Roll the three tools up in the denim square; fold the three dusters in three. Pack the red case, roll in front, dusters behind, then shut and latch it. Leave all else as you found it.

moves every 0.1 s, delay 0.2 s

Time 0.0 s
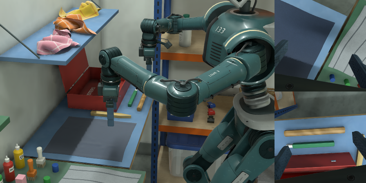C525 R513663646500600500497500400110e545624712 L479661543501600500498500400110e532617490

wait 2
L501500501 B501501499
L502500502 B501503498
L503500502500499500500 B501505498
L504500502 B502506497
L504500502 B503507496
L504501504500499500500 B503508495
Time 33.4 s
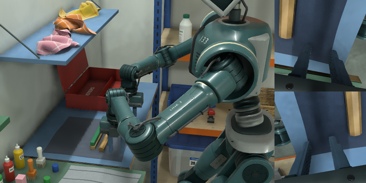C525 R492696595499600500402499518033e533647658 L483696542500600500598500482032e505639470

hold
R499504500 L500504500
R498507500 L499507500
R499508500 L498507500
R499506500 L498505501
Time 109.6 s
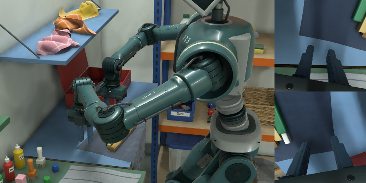C525 R474692606500600500409500541038e514623668 L454690549501600499593499462024e483631480

R496508503 L497511517
R499503501500500500496
hold
R500500500500500500496
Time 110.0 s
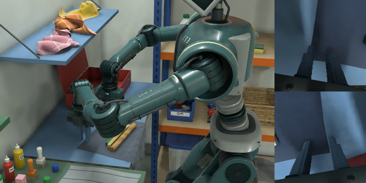C525 R472696609500600500409500541027e514625668 L451696559501600499591499459021e480634491

R500500500
R500503499 L500503500
R501506499 L499506500
R501507500 L499507501
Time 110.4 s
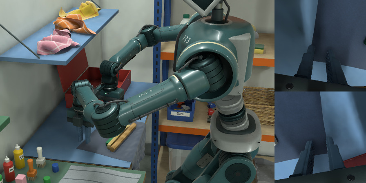C525 R472696609500600500409500541023e514625668 L451696559500600499591499459021e480634491

R500506500 L499506501501500501500
R500505500 L500505500
R501504500 L500504500500500500500
R501503500 L500503500
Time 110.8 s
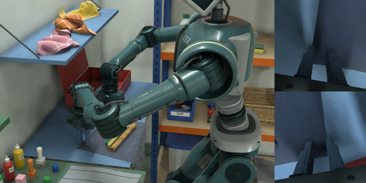C525 R472699609500600500409500541023e514626668 L451699559500600500591500459021e481635491

R500503500 L500503500
hold
L500502500
hold
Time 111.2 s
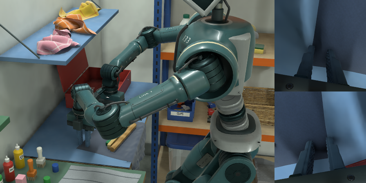C525 R472700609500600500409500541023e514627668 L451700559500600500591500459021e481636491

hold
R500503500500500500490 L500502500500500500490
R500503500500500500490 L500502500500500500490
R501503500500500500491 L500502500500500500491
R501503500500500500494 L500502500500500500494
R500503501500500500495
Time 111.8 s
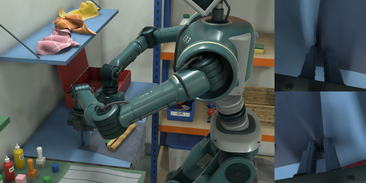C525 R472700609499600500409499541013e514627668 L451700559500600500591500459009e481636491

L500502499500500500495
hold
hold
hold
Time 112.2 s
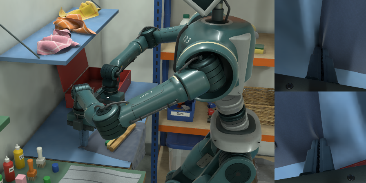C525 R472700608499600500409499541002e514627668 L451700559500600500591500459001e481636491

hold
hold
hold
hold
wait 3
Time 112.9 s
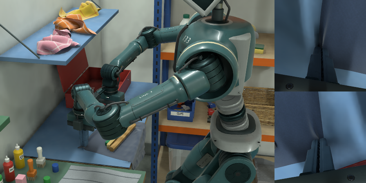C525 R472700608499600500409499541002e514627668 L451700559500600501591500459001e481636491

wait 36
R496499502501499501500 L496498500500499501500
R491496502502498502500 L493495499501497503500
R487495500502497503500 L491495498501496504500
R485497499501496504500 L491497497501496504500
R483498499501496504500 L490498496501496503500
R481499499501496503500 L490499495501495503500
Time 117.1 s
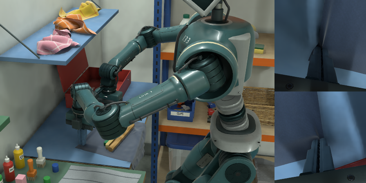C525 R469699609496600502408496539002e513626667 L449699559496600501592504462001e481635490

R480499498501495503500 L490499494501495503500
R480499497502495503500 L490500494501496503500
R480500498502496504500 L489500494501496504500
R480500499501496504500 L489500495501495504500
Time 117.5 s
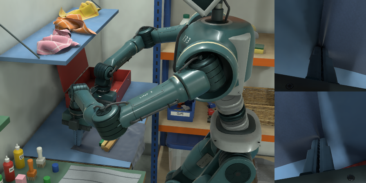C525 R461698608491600503406491532002e511625663 L444698557492600503594509468001e481635488

R480500500501496504500 L488500496501496504500
R480500499501497504500 L487500497501497504500
R480500500501497504500 L486500498501497504500
R480500500501497505500 L486499498501497505500
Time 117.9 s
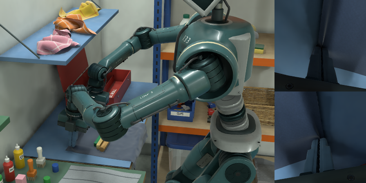C525 R451698607485599504405484525002e507625658 L439698555485599504596516475001e482634487

R480500501501497505500 L486500499501497505500
R480500500501497505500 L485500499501497505500
R480500500501497505500 L484500500501497504500
R481500501501498504500 L485500499501498504500
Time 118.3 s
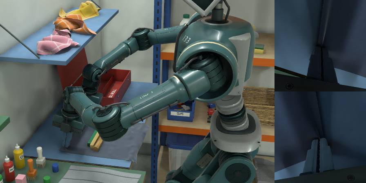C525 R443698607479598504405478521002e506625656 L433698554479598504595522479001e482634487

R488500501501499503500 L491500500501499503500
L497500500
R500500500
hold
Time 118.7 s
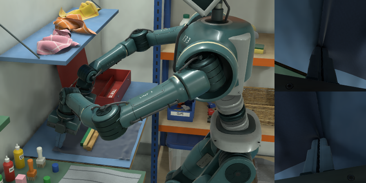C525 R435698607473596505405473518002e504625652 L428698554473596505595527483001e481634488

R500499500
R502494500 L502494499
R504488500500500501500 L504488499500500501500
R506485499 L506485499
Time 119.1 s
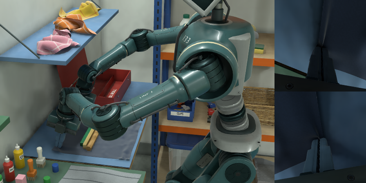C525 R435697607473596505406472518002e504625652 L428698554473596505595527483001e481634488

R508485499501500501500 L508485499500500501500
R510485498501500502500 L510484498500499502500
R513484498 L512483497501500502500
R516484497500500502500 L516484497501500502500
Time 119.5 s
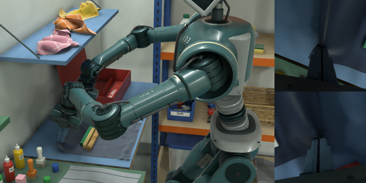C525 R438691607471595506406470517002e505622655 L431691553471596505594529483001e481632485

R518486497500500502500 L518487496500500502500
R520489497501500503500 L519490496500500503500
R520492497501500504500e505493510 L520493496501500504500
R521496496501500504500 L521495495501500504500
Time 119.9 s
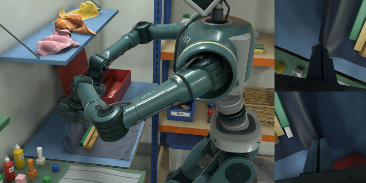C525 R446684605467594506407467517002e507619661 L438684552468594506593533483001e483630479

R521497496501500504500 L522497496500500504500
R521501496501500505500 L522501496501500505500
R521506496501500506500 L521506496501500506500
R520509496501500506500 L519510496501500506500
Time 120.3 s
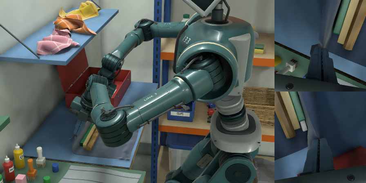C525 R456683603459591507410459517002e510618665 L448682550460591508590541484001e486631472

R518512497502500506500 L517512496501499506500
R515513498502500505500 L515513497501500506500
R513512498501500505500 L513512498501500505500
R511512498500500505500 L511512498501500504500
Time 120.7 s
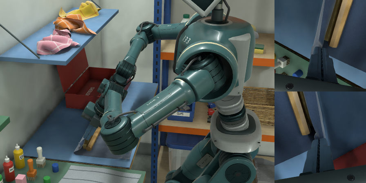C525 R463687602452587509414451515002e512621667 L455687549452588509586548485001e489634470

R510512498501500504500 L510512498501500504500e505505497
R507512499501501504500 L507513498501500505500
R506513499501500504500 L505512499500500504500
R503508499 L503508499500500502500
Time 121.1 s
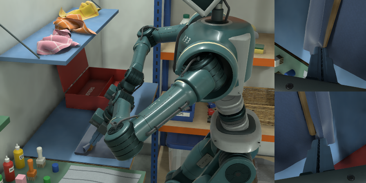C525 R468692601446584510418445515002e513626666 L460692548446584510582555485001e492637468

hold
hold
hold
R500500501500500500508 L500500500500500500510
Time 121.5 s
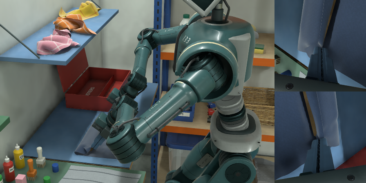C525 R469695601444582510419443515002e513628666 L461695548444582510581557486001e493639467

L500500500500500500509
R501501500500500500517 L501501500500500500514
hold
R502500499 L502500500500500500507
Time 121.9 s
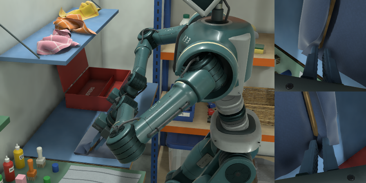C525 R469695601444582510419443515014e514628666 L461695548444582510581557486010e493639467

R505497499500500498500 L505496499499500498500
R508493498499500495500 L508493498499500495500
R511491498499500495500 L511491498499500494500
R514492498499500494500 L514492498499500494500
